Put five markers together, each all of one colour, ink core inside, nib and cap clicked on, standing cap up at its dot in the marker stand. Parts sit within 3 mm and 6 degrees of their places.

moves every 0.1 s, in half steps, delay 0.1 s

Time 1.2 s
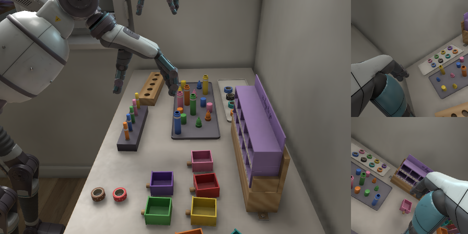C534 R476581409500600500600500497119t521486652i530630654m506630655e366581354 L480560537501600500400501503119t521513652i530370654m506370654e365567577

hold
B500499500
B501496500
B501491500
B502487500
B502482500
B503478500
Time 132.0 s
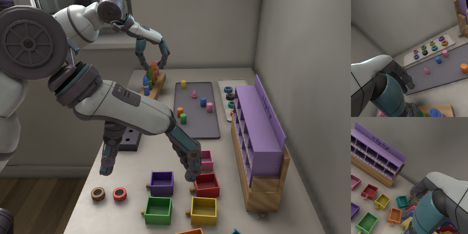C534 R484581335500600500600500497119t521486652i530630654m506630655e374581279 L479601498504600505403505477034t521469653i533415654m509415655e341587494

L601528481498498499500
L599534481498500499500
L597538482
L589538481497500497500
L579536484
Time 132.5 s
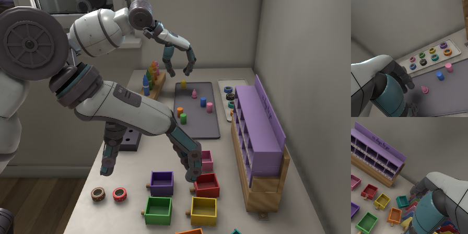C534 R484581335500600500600500497119t521486652i530630654m506630655e374581279 L503609493503600502403504476034t521469653i533415654m509415655e363584487

L559530488499498497500
L541522493
L520514496
L509506499
hold
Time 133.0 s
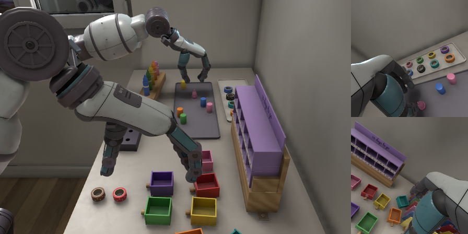C534 R484581335500600500600500497119t521486652i530630654m506630655e374581279 L515614491504600501403504475034t521469653i533415654m509415655e375582481

hold
L498504499i500499500m500501500
L498516499t500496500i500503500m500504500
L498532499t500495500i500504500m500505500
L498550499i500504500m500505500
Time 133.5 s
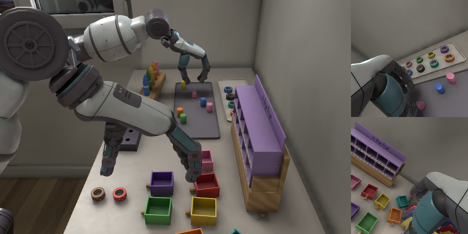C534 R484581335500600500600500497119t521486652i530630654m506630655e374581279 L515616491505600501403505475030t521467653i533416654m509417655e374582480

L498558499t500499500i500501500m500501500
L500556500t500498500i500501500m500502500
L500548500t500501500
L500532500t500497500i500504500m500505500
L498518499t500496500i500504500m500505500
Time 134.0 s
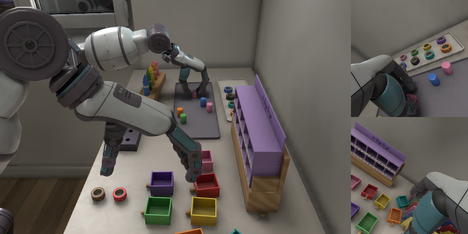C534 R484581335500600500600500497119t521486652i530630654m506630655e374581279 L515628491504600501403505475024t521464653i533420654m509421655e373584478

L500508500i500504500m500505500
Lt500496500i500504500m500505500
Lt500496500i500504500m500505500
Lt500501500i500505500m500501500
Li500505500m500499499
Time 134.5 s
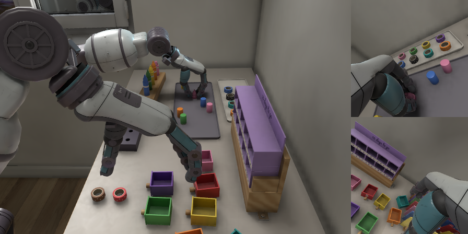C534 R484581335500600500600500497119t521486652i530630654m506630655e374581279 L515630491505600501403505475012t522460653i533426654m509428655e373584478

Li500505500
Li500505500
L497490501t500496499i500500499m500502499
L494472506t500494499i500500499m500503500
L481452525t500495499m500502500
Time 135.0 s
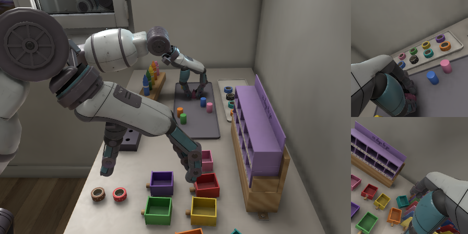C534 R484581335500600500600500497119t521486652i530630654m506630655e374581279 L515629491505600501403505475011t521460653i534431654m509428654e373584478

L460438550t500497500
L442440573i499502499m500502499
L432446583498500499500t500496499m500503499
L428456588t500495499
L428460590
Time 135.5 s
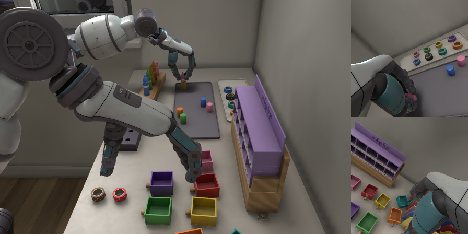C534 R484581335500600500600500497119t521486652i530630654m506630655e374581279 L503615505505600501403506475009t522459653i533430654m509429654e364583488

L427464591t501494498i500502499m499504498
L427466591t501493498i500503499
L431468586
L435470579t500494498m500505498
L449474565i499503500
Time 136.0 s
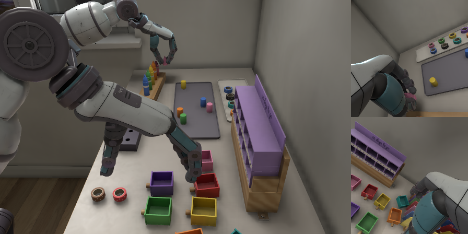C534 R484581335500600500600500497119t521486652i530630654m506630655e374581279 L485606527506600501403506475008t522458653i534431654m508429654e347580503

L463482547t499496499i499502500m500504499
L481490525
L492496510
Lm500503498
hold
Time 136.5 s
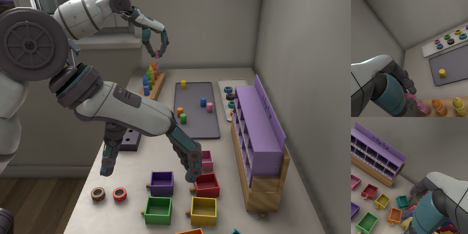C534 R484581335500600500600500497119t521486652i530630654m506630655e374581279 L478603536505600501403505475008t522459653i533431654m509429655e341577509

L500500500
L498502499
L492506491502500501500
L488512485504500499500
L490516486506500500500
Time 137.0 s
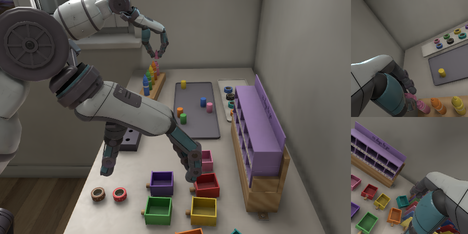C534 R484581335500600500600500497119t521486652i530630654m506630655e374581279 L477604535505600502403505475009t522459653i533431654m509429654e340577509

L494520494
L499520497503502499500
L500522500
L500520500
L500518500
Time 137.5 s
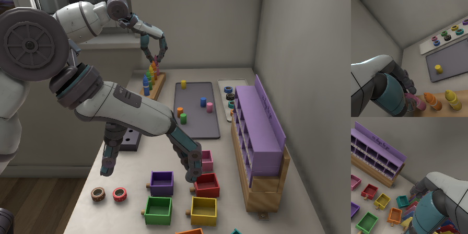C534 R484581335500600500600500497119t521486652i530630654m506630655e374581279 L476609533506600505403507476009t522459653i533431654m509429654e337579507

L500512500
hold
hold
L500508500t500492498i500503499m500506498
L498512499t500487496i499505498m499508496
L498520499t500485496i499505498
